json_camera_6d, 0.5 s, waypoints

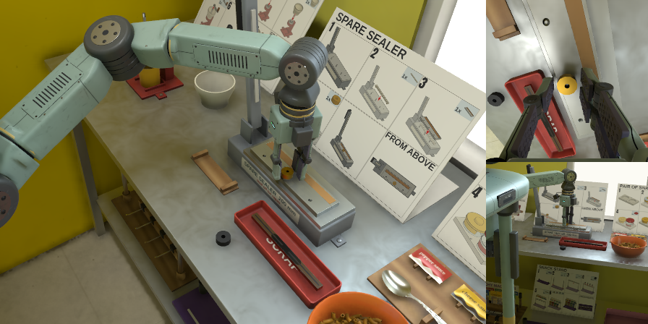R 90 13 1006, -4 72 69, 96 -17 24, 34. Camera 1574, 5 -72 -69
{"arm": {"position": [0.090, 0.013, 1.006], "rotation": [-0.290, -0.668, 0.685, 0.956, -0.169, 0.240], "gripper": 0.034}}

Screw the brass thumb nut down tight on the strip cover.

{"arm": {"position": [0.090, 0.014, 1.007], "rotation": [-0.647, -0.546, 0.532, 0.761, -0.417, 0.497], "gripper": 0.018}}
